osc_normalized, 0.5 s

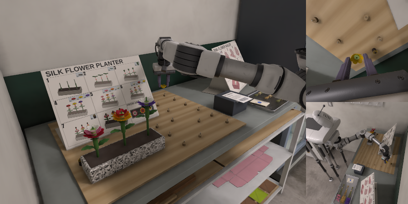R 882 36 98, 19 -9 -98, 43 90 0, 34. Base. Camera 73 671 443, 75 -52 -40, -58 -81 -4

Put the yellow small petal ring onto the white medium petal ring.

[-0.535, 0.315, 0.215, -0.001, -0.009, -0.199, 0.43, 0.000, 0.000, 0.000]
